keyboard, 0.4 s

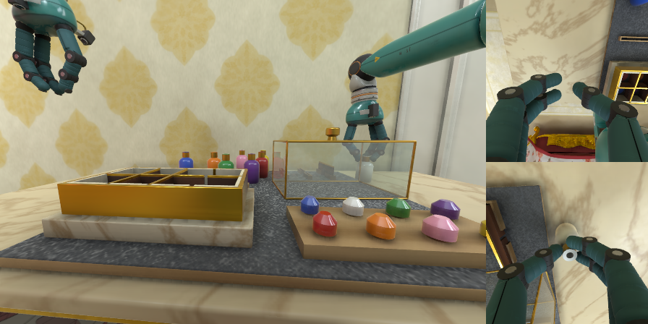R 342 46 457, 6 100 -6, 100 -6 -7, 9, tips 0 -14 145, 12 7 145, -12 18 147. L -341 -101 315, 1 100 0, 100 -1 -10, 13, tips 0 16 146, 12 -14 147, -12 -14 147. Base. Head 5 8. Camera 919, 0 14 99, 100 0 0

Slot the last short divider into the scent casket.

R> a1 r14 z18 thumb 0 -7 0 index 0 11 1 middle 0 3 0
